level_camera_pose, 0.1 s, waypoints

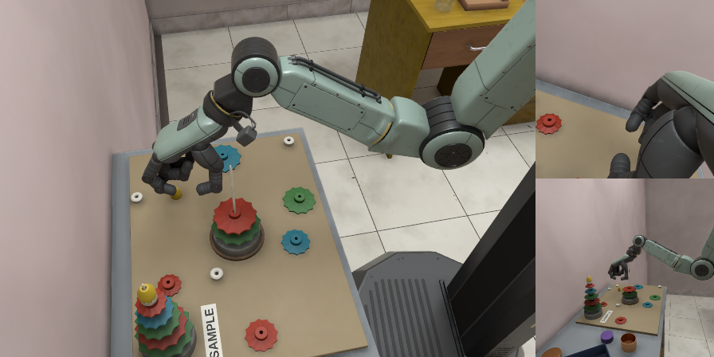R -138 664 487, 1 98 -22, -100 0 0, 18, tips 22 30 129, 23 83 130, 8 52 89, -14 49 80. Camera 782, 0 79 62, 100 0 0
R465666372501598478400500500018t500500500i500500500m500500500r500500500

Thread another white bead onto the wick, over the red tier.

R463666359500600496401500488018r500500499
